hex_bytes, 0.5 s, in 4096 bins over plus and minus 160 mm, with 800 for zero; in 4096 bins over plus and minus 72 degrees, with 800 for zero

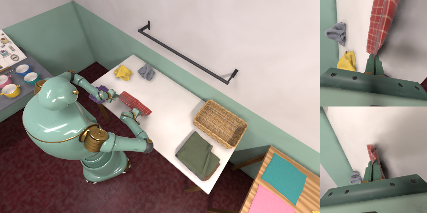R -102 1202 640, 44 72 54, -46 70 -55, 2. L -323 1204 818, 43 73 53, -47 68 -56, 2. Base. Camera 1288, 5 86 51, 100 -6 0

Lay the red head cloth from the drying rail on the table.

7FBA4A7F17E18007FFFFF7FEA587F77E68037FEFFF800800800
